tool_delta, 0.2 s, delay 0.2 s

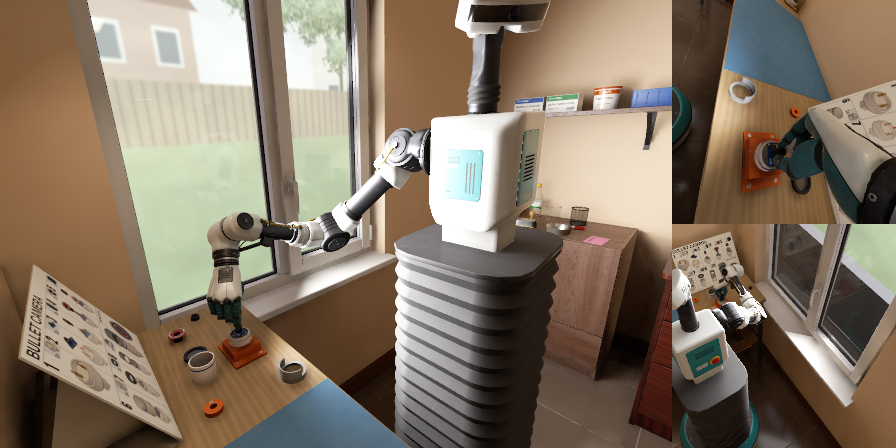R -260 437 681, 0 100 1, 19 1 -98, 2, tips 14 34 124, 16 59 126, 7 43 69, -9 40 61, -21 40 55. Base. Camera 520, -1 28 96, 100 5 0

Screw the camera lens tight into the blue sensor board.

R501499500499500594498t502514496i502485495m500500497r499501496l500501497 B500500500
